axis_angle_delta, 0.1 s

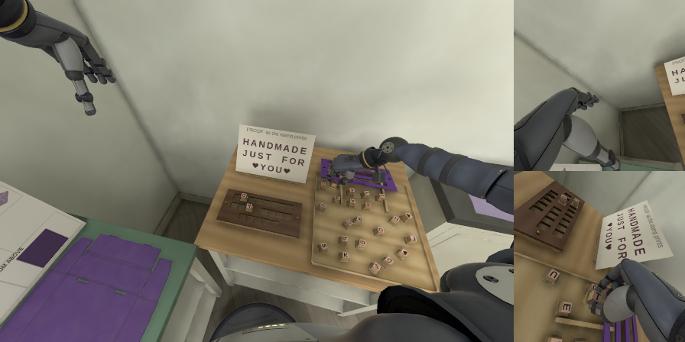R 493 -391 78, -1 0 -100, 63 77 -1, 4, tips 15 32 124, 16 59 126, 7 43 71, -10 40 62, -21 39 57. L 537 202 475, 0 0 -100, -100 0 0, 96, tips 15 12 123, 21 -106 124, 4 -106 125, -13 -107 122, -28 -104 102. Base. Camera 125 -17 665, 63 -13 -77, -21 -98 0

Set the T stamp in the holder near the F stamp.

right position: -0.5 4.1 0.8; rotation: 0.04 0.10 -0.99 11.7; gripper: 0.0; thumb: 0.2 1.7 -0.5; index: 0.3 -1.6 -0.6; middle: 0.0 0.0 -0.3; ring: 0.0 0.0 -0.2; little: 0.0 0.0 -0.2
left position: 0.0 0.0 0.0
base: 0.0 0.0 0.0
